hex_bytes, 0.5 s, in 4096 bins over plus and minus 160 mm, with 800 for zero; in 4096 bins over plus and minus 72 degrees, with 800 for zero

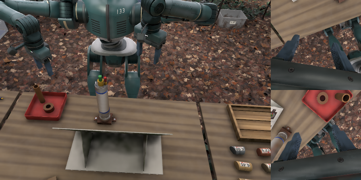R -372 589 664, 1 100 0, -78 1 62, 67. L 67 480 634, 0 100 1, -79 -1 61, 68. Base. Camera 1633, 3 73 69, 100 -4 0

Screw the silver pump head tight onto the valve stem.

80080080080080080064D61A629A648008076D4614800800800
